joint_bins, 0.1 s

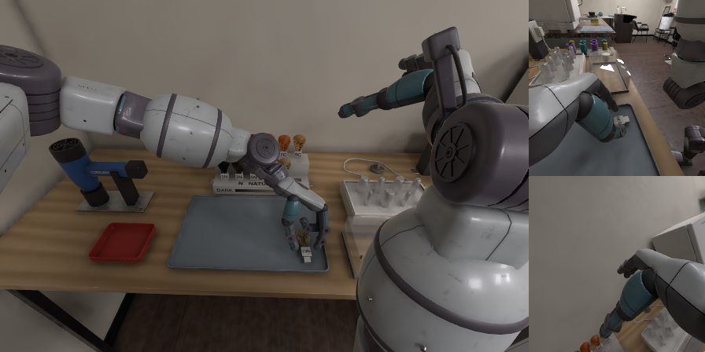R joints 62 -12 -17 139 -7 -89 60, 673 24 401, 62 68 -39, 79 -52 33, 119, tips 21 -14 152, 30 130 154, 6 130 155. L joints -52 130 60 107 140 -40 -31, 588 86 39, -49 -23 -84, -44 90 1, 19, tips 22 -30 153, 23 -86 155, 9 -55 93. Torso joints 397. Camera 227 35 538, 70 32 -63, 42 -91 0

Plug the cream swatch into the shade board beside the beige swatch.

128 128 128 128 128 128 128 255 128 128 128 128 128 128 128 128 128 127 128 128 127 128 128 127 41 128 128 128 128 128 128 128 128 128 128
